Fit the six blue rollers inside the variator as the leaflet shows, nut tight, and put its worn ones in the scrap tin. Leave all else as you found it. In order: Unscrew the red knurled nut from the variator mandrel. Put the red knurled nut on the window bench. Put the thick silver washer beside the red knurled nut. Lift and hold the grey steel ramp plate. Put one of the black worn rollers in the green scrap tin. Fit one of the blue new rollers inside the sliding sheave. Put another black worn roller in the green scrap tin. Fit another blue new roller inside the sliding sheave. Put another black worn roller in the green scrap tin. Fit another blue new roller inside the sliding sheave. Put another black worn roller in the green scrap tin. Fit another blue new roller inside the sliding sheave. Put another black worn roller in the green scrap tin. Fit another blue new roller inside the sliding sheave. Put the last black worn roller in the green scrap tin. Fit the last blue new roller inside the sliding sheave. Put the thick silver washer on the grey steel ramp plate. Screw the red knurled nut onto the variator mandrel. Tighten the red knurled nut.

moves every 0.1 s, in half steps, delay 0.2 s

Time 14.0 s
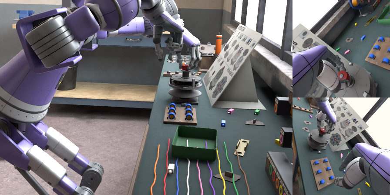C517 R516547516500600500582500557010t515529625i516564625m506544575r490540566e448529455 L539566577500600500418500557021t519472624i524437625m506436625r490457555e509539663

L487502551t499504500i499504498m500501499
L475504538t500504500i498510498m500498500
L465504528t499506501i498511498m500494501r500501502
L458502511t498510500i500505498m500489500r500501505
L459498500t497514501i501493499m500485501r500502507
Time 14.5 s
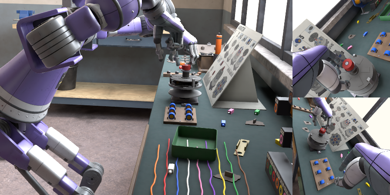C517 R516547516500600500582500557010t515529625i516564625m506544575r490540566e448529455 L537566587501600500417501556031t519475624i523424626m507434625r490457555e504540671

L466500487t497511500i501487499m500488500r500502506
L470500478i501487500r500501505
L477500469i501488500
L483502461i502489500m501496500r500500502
L493504458i501491500m502494501
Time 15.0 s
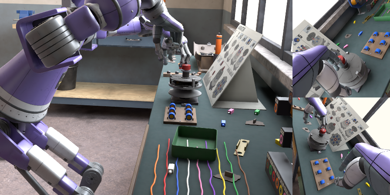C517 R516547516500600500582500557010t515529625i516564625m506544575r490540566e448529455 L528565586501600500417501556054t516489624i523421624m505420625r490460564e503539672

L504506461i501498500m502488502r500500501
L516506471i500504501m502484503
L524508482i499505501m502482503e510496481
L533506493m501483502
L534502504501500502500i500502500m499489501
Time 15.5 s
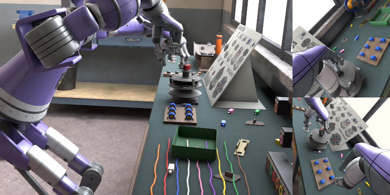C517 R515547516500600500582500557010t515529625i516564625m506544575r490540566e447529455 L527565577501600500418501557058t516490624i524414625m508421625r490460566e508539665

L531500515i500501500m498495500
L525500521m498505500
L522500527m499509499
L516498530
L507500533
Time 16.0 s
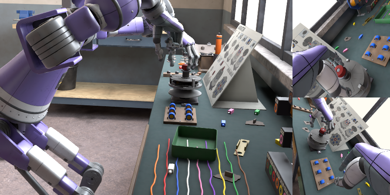C517 R516547516500600500582500557010t515529625i516564625m506544575r490540566e448530455 L534566579500600500418500557063t515490624i524416625m507409626r490460566e507539665

L498500533i499505500
L486500528m500501500
L477500520i499509500
L470500507i500511500
L464500497i501512500
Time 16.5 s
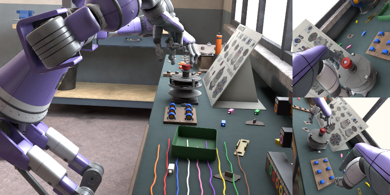C517 R516547516500600500582500557010t515529625i516564625m506544575r490540566e448530455 L535565587500600500418500557062t515490624i523410625m506416625r490460566e503540672

L464500483i502512500
L464502472i504506500
L475502466
L483502464i502497500e519490472
L489504458i501494500m503495501
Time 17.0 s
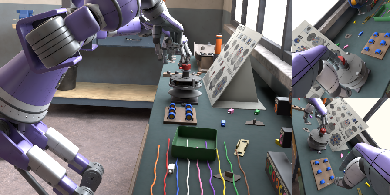C517 R516547516500600500582500557010t515529625i516564625m506544575r490540566e448530455 L528565586501600500417500556053t515490624i523424625m504419625r490460566e503539672

L498506458i500494500m504489502
L511508466m503485503
L523508479i499498500m502483503
L532508492m501482503
L533504502m500488501
